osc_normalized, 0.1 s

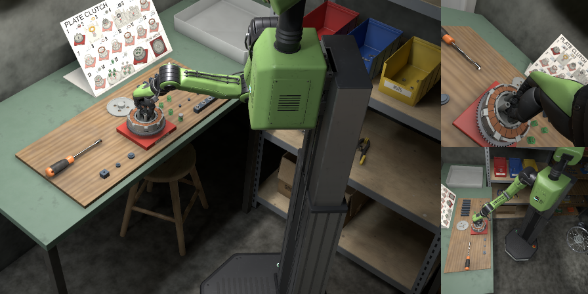R 441 -332 946, -3 -4 -100, 81 -59 0, 4, tips 15 33 124, 16 60 125, 6 43 75, -10 40 66. Base. Camera 318 1284 2317, -6 -72 -69, -100 5 4

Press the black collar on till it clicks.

[0.002, -0.001, -0.013, 0.000, 0.000, 0.000, 0.91, 0.000, 0.000, 0.000, 0.000, 0.000, 0.000, 0.000, 0.000, 0.000, 0.000, 0.000, 0.000, 0.000, 0.000, 0.000]
